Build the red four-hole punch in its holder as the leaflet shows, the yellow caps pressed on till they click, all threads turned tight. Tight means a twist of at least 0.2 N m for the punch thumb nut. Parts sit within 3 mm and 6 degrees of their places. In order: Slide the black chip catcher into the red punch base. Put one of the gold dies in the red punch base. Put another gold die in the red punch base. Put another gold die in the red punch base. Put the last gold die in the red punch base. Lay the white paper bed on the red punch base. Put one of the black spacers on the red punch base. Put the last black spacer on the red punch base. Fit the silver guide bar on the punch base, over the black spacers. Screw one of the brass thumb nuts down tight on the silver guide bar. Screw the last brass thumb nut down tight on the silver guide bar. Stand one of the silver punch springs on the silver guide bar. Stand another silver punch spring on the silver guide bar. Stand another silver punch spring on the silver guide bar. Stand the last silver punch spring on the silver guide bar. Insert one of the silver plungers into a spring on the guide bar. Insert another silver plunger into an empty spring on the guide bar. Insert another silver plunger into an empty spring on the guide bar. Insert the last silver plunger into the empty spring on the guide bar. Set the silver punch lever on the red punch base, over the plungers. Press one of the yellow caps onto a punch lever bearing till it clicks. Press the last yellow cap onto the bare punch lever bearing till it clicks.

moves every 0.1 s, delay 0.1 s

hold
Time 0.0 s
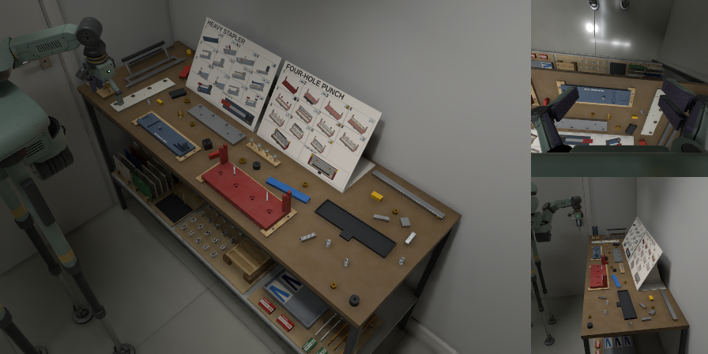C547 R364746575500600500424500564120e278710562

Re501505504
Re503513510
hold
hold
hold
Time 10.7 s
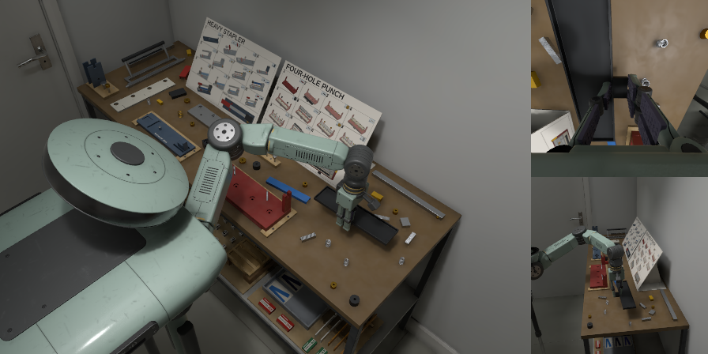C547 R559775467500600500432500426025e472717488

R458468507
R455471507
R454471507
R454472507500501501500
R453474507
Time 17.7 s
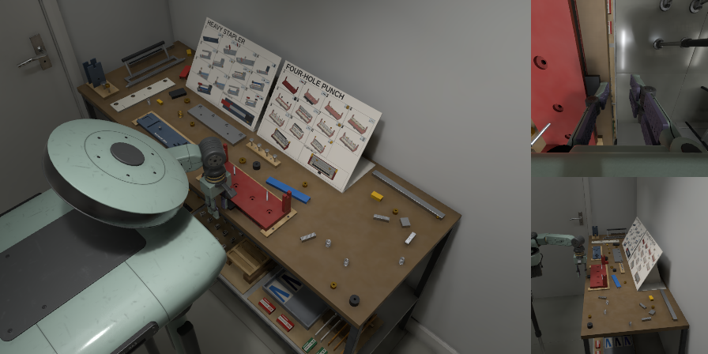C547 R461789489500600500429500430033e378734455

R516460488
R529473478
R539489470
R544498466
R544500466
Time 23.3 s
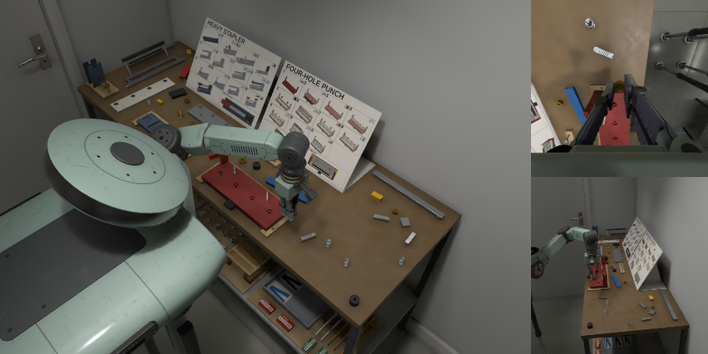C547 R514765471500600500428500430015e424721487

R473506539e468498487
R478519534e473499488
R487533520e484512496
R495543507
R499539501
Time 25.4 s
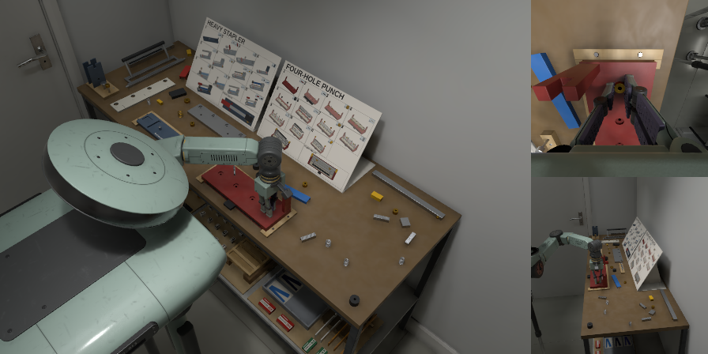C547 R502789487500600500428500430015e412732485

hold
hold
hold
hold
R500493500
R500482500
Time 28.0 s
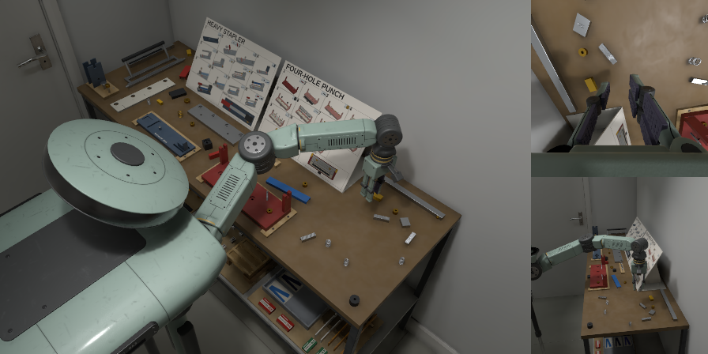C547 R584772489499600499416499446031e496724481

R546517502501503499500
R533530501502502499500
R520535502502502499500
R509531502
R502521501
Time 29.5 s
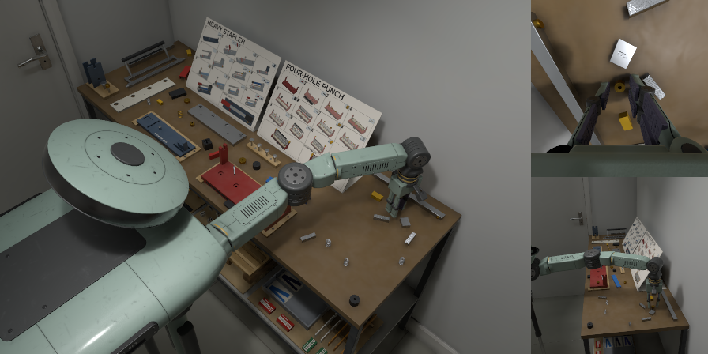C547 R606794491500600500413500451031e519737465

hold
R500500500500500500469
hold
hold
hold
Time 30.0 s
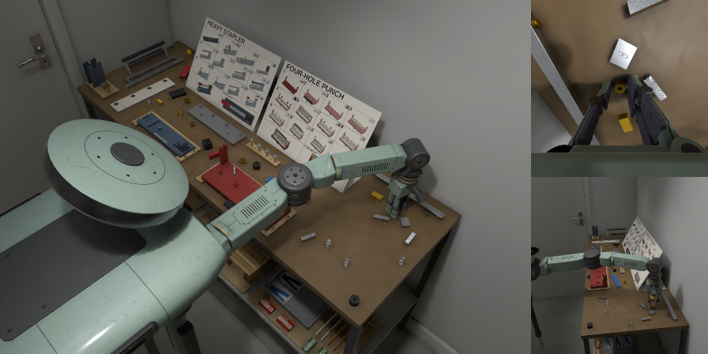C547 R606794491500600500413500451023e519737465

hold
hold
hold
hold
R500487500500500499500
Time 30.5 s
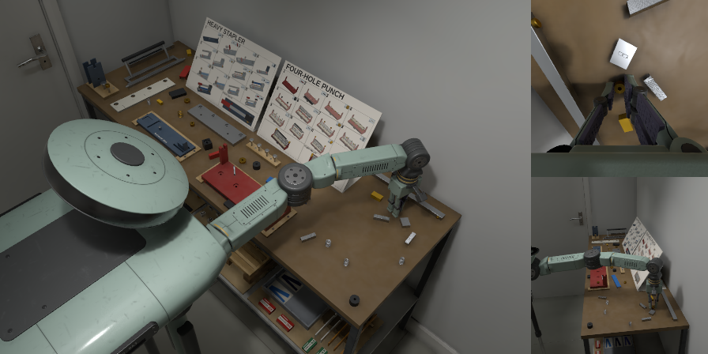C547 R606794491500600500413500451015e519737465

R499472500500500498500
R495460501501500497500
R489455501501500497500
R473463502
R457477504
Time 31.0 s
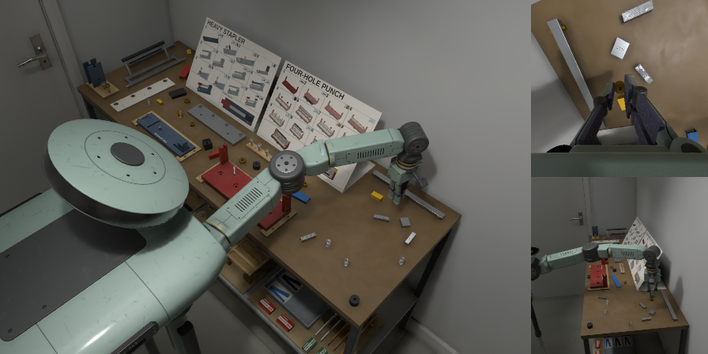C547 R602776491505600502413505451015e514729469

R449487506
R448492505
R446494504498500502500
R445493505
R446493505499499502500
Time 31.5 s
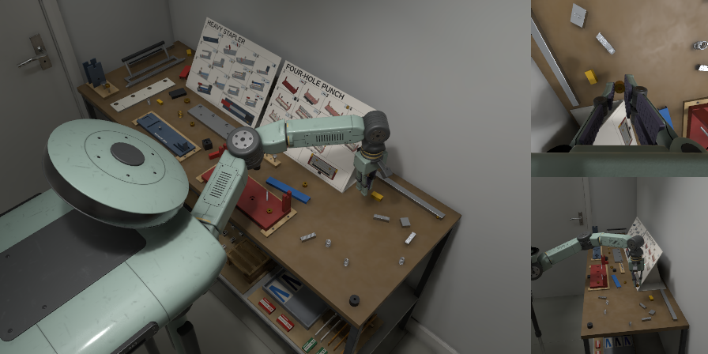C547 R574770493504600502413505451015e485722486

R445494505499500502500
R446494505499500503500
R447493505
R447493505
R446494506498500502500
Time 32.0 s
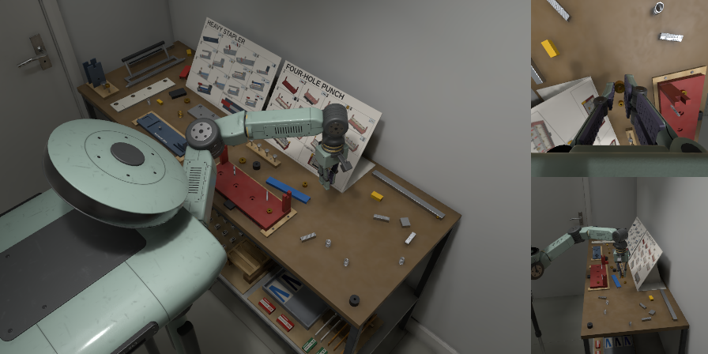C547 R544766496502600502413503451015e457719491

R447494505
R446495505
R445496505
R446497505
R446499506
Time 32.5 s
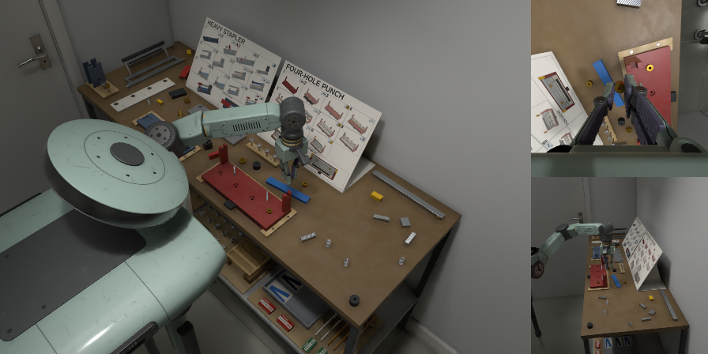C547 R515763499501600501413501451015e429719488

R447502506
R451511505
R457523504500500501500e461507480
R475536503e477502486
R490545501e488510495
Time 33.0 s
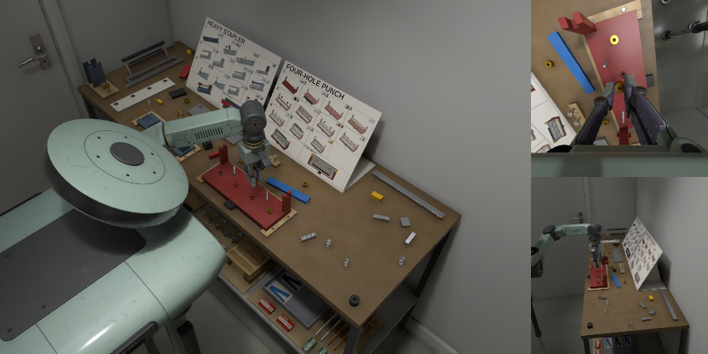C547 R489770501500600501413501451015e404723478

R498541500
R500528501
R500514500
R500505500
hold
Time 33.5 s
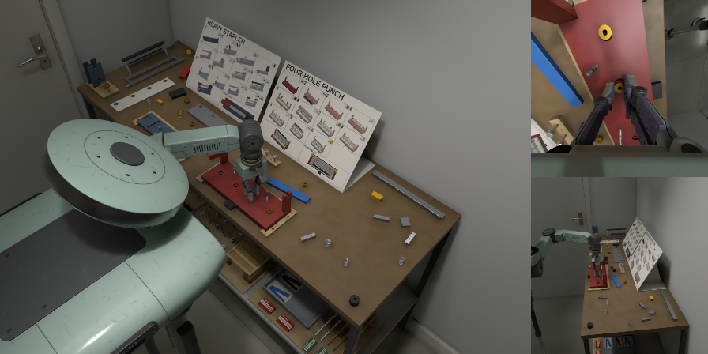C547 R488786501500600500413500451015e401729478

hold
R499504500
R499508501
R500509501
R500507500
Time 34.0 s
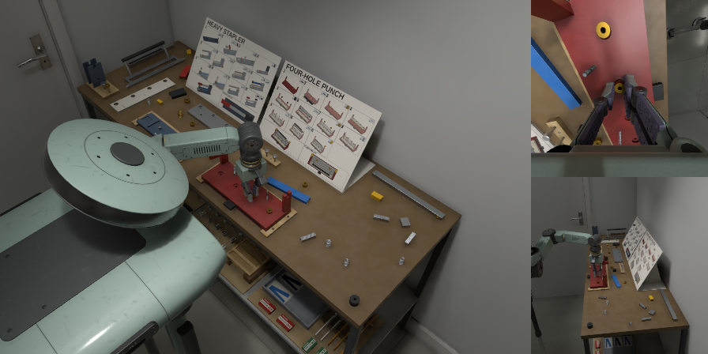C547 R488788502500600500413500451015e401730478

R500505500
R500505500499500500500
hold
hold
R500502500
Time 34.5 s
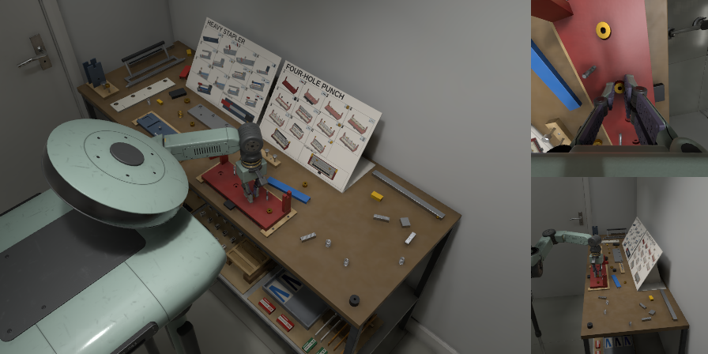C547 R488788502500600500413500451015e401730478

R500501500
hold
R501500500
R501500501
R500500502
R499500502
R498500502
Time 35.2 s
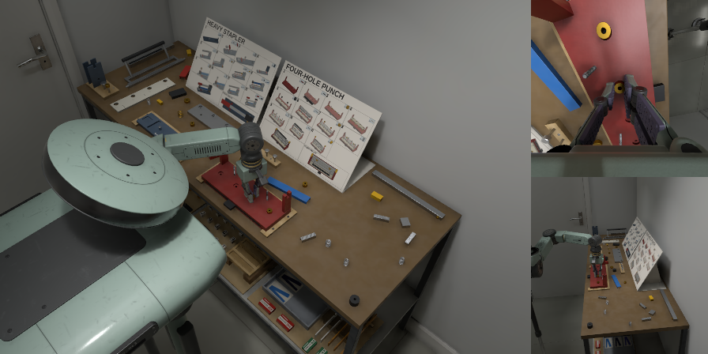C547 R488788502500600499413500451015e401730478

R498500501
R498501500
R499501498
R500501498
R501501498
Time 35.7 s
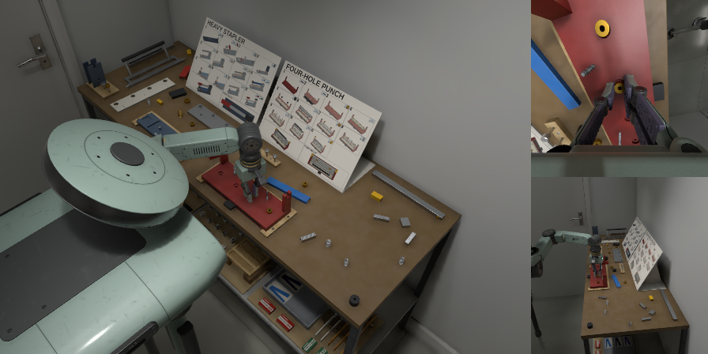C547 R488788502500600500413500451015e400730477

R502501498
hold
R500501501
R500502501
R499504501
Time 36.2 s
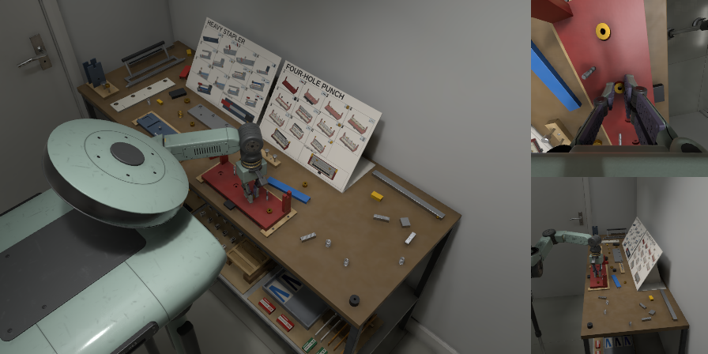C547 R488788501500600500413500451015e401730478

hold
hold
R500497500
R500491500
R500491500
hold
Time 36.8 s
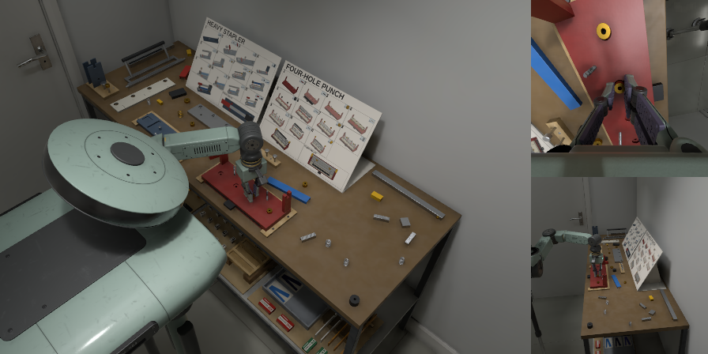C547 R488787501500600500413500451015e401730478

R500499500
hold
R500500500
R500502501497500499500
R500504501495500497500
R500504501494500496500
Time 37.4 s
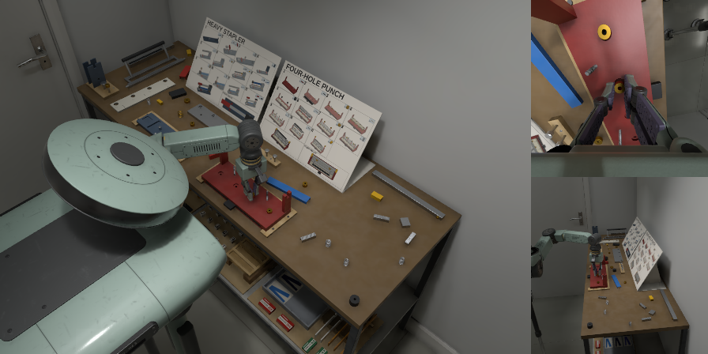C547 R488786502501600498413500451015e401730478

R499504501495500497500
R500505501497500498500
R500506500
R500504500
hold
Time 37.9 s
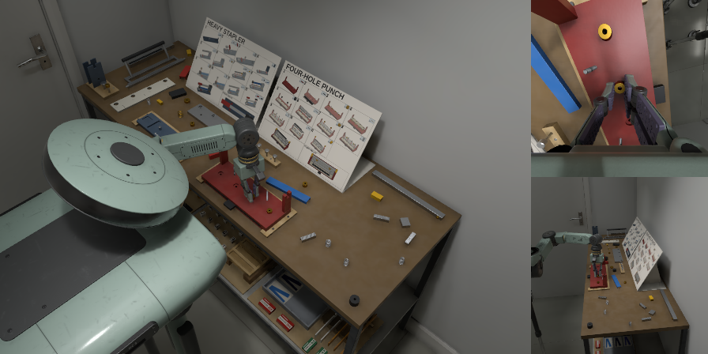C547 R488788502506599491413501451015e399734477

hold
R501502499
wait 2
R501502501499500500500
hold
R500502502
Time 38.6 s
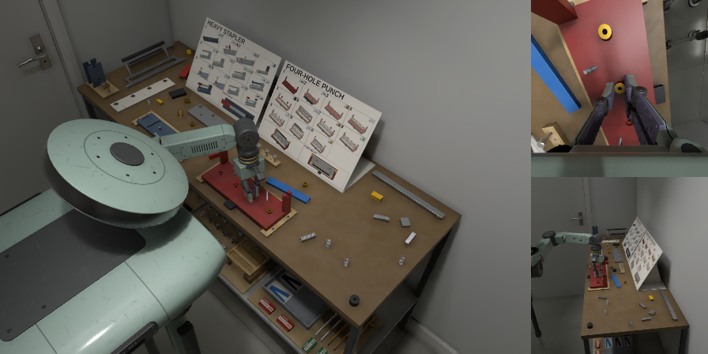C547 R488788502505599491413500451015e400734478

R499502502
R498502501
R498502500
R499502499
R499502498
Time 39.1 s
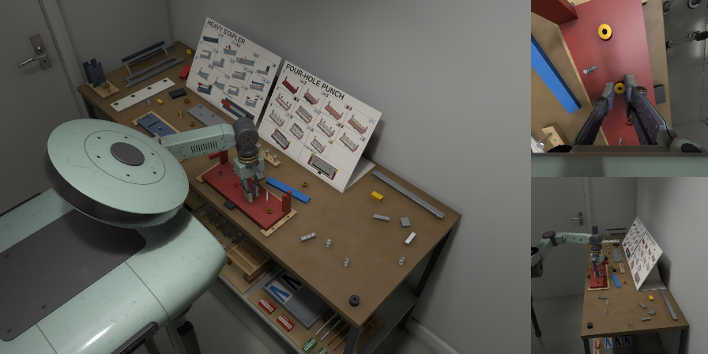C547 R488788502506599491413501451015e399734477

R501501499
R501500499
R501500500
hold
R500501501
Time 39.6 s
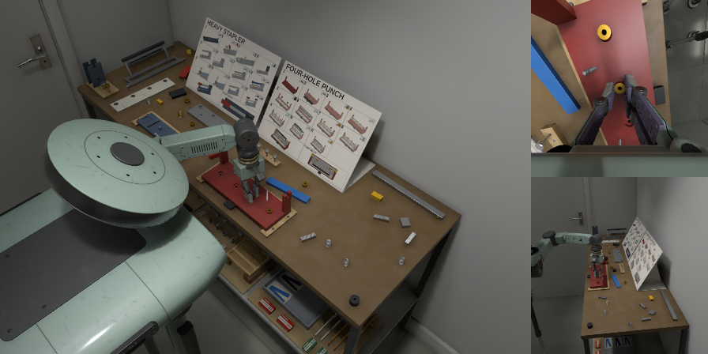C547 R488789502505599491413500451015e399734478

R499501501
hold
hold
R500500500500500500511
hold
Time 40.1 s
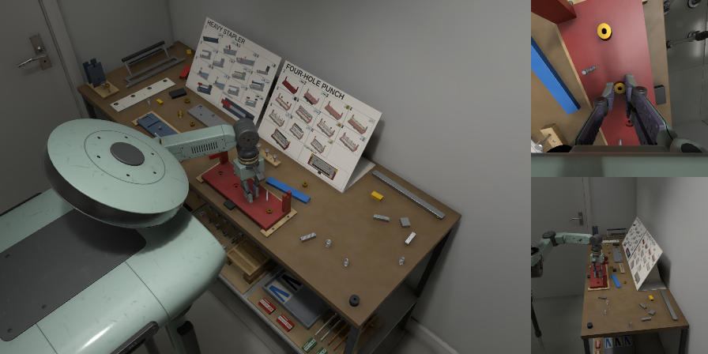C547 R488789502506599491413500451015e399734478

hold
R500500500
R500498500
R500489500
R501478501500500500505
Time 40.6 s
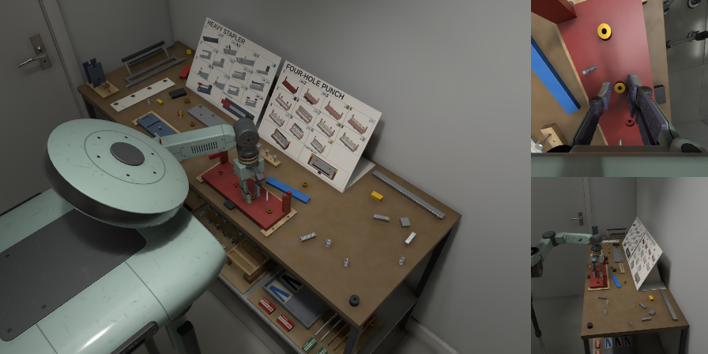C547 R488789502505599491413500451026e399734478

R509470507501499501500
R518469514501497501500
R528481522501495501500
R535494528502494502500
R538500530503493502500
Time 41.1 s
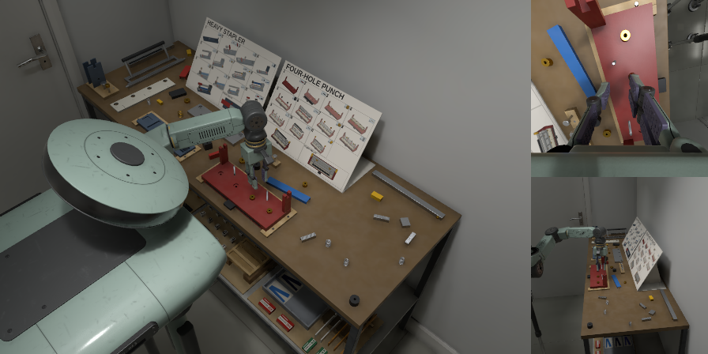C547 R495775508505600492415500447031e408727482

R539501530503493502500
R540501528503493501500
R542501524503493501500
R545501511504493502500
R545504497504493502500
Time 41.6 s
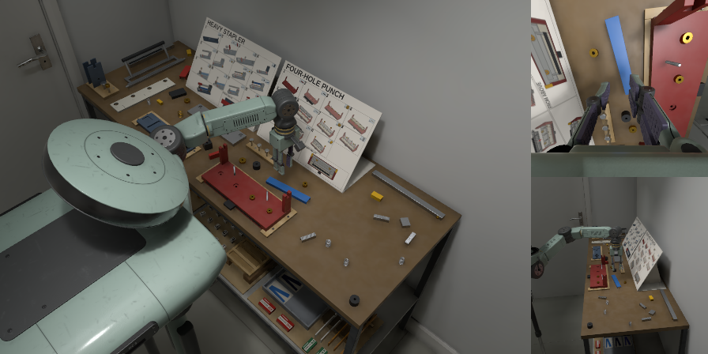C547 R517775523502600496423499436031e433724491

R535517491503495501500
R523530492502497500500
R511532496
R503524498501499499500
R500513499
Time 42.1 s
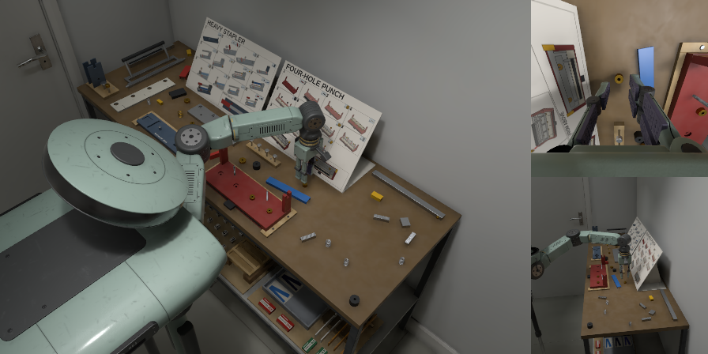C547 R533786521499600500428499430031e447727493

hold
hold
hold
R499505501
R499510501
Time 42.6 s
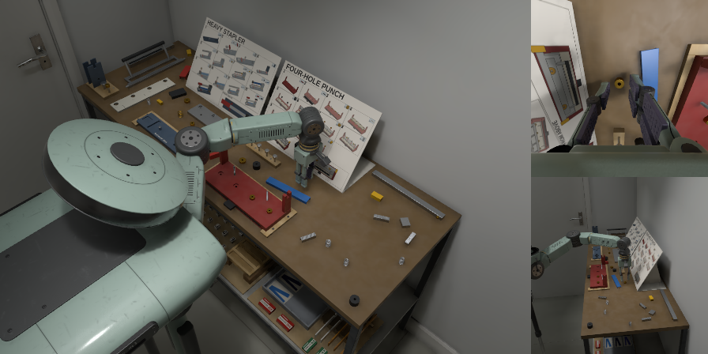C547 R533789520500600500429500430031e447729494

R500512501
R500510500
R500506499
R500502500
hold
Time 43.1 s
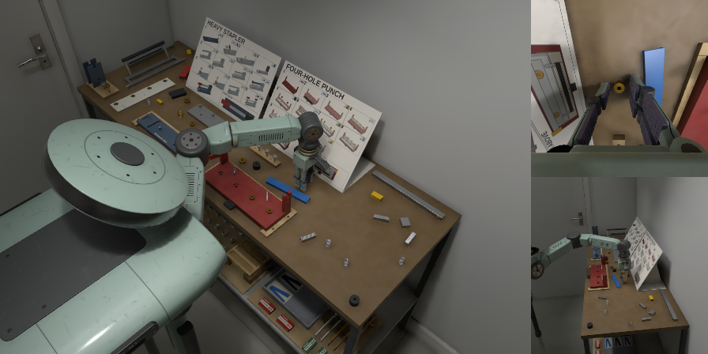C547 R533794521500600500429500430031e446731494

R500499500499500500469
hold
hold
hold
hold
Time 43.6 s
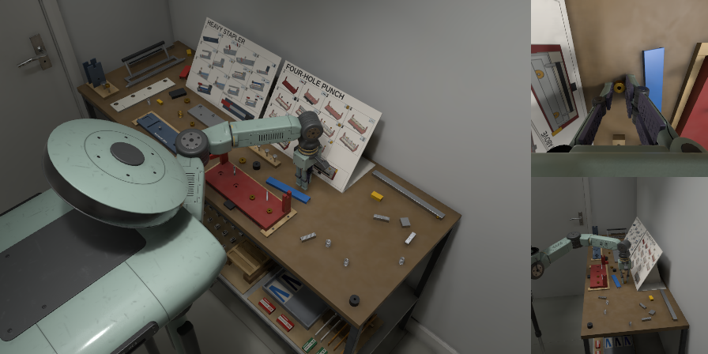C547 R533794521500600499429500430016e446732494

hold
hold
hold
R500487500
R499472500
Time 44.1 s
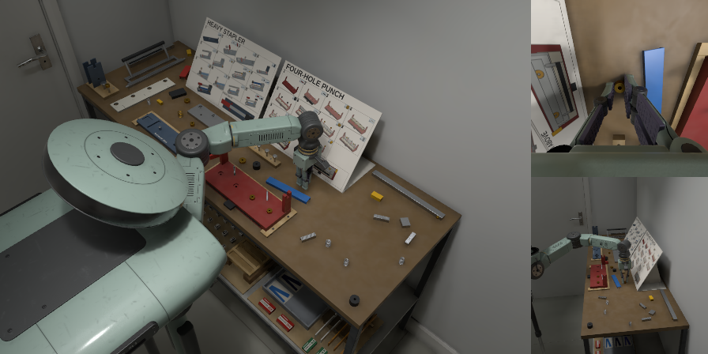C547 R533793521500600499429500430015e446732494

R494460499
R486457499
R470468498
R455483496
R447494496
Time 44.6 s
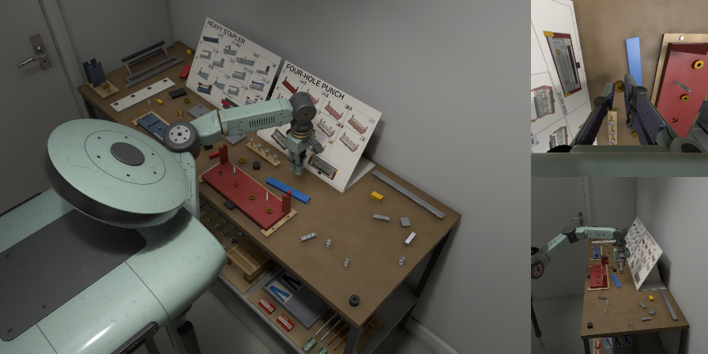C547 R523775520500600500429500430015e440722491

R444499496
R445501495
R445501495
R444501496
R447503496
